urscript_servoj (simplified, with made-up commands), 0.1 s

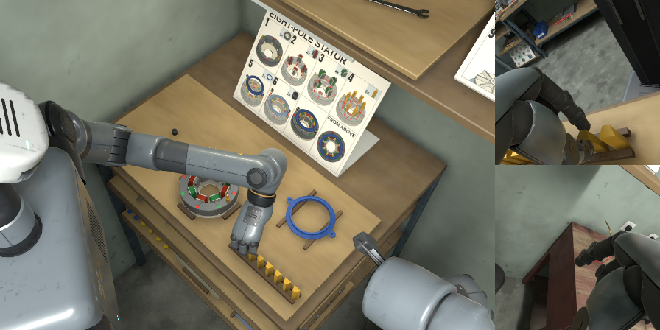R joints 62 84 -34 104 -100 82 -145, 554 -243 495, 0 0 -100, 100 0 0, 71, tips 17 -13 122, 29 105 124, 6 44 75, -13 40 67. L joints 13 33 -30 103 74 -98 -90, 402 147 69, 0 -1 -100, 66 75 -1, 1, tips 17 -33 124, 24 -58 125, 6 -43 75, -13 -40 67. Torso joints 861. Base. Camera 241 -393 1200, 17 55 -82, 95 -31 -1
right: servoj([1.0893, 1.4730, -0.5915, 1.8128, -1.7371, 1.4288, -2.5322])
right: rq_move(67)
right: set_thumb([0.017, -0.013, 0.122])
right: set_index([0.029, 0.105, 0.124])
right: set_middle([0.006, 0.044, 0.075])
right: set_ring([-0.013, 0.040, 0.067])
left: servoj([0.2351, 0.5809, -0.5180, 1.7932, 1.2833, -1.7069, -1.5793])
left: rq_move(251)
left: set_thumb([0.017, -0.033, 0.124])
left: set_index([0.024, -0.058, 0.125])
left: set_middle([0.006, -0.043, 0.075])
left: set_ring([-0.013, -0.040, 0.067])
set_torso([0.861])
set_base([0.000, 0.000, 0.0000])

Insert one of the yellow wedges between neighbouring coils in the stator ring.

right: set_index([0.029, 0.105, 0.123])
right: set_ring([-0.013, 0.040, 0.068])
left: rq_move(255)
left: set_thumb([0.017, -0.037, 0.122])
left: set_index([0.024, -0.053, 0.123])
left: set_middle([0.006, -0.043, 0.074])
left: set_ring([-0.013, -0.040, 0.066])
set_base([0.000, 0.000, 0.0004])
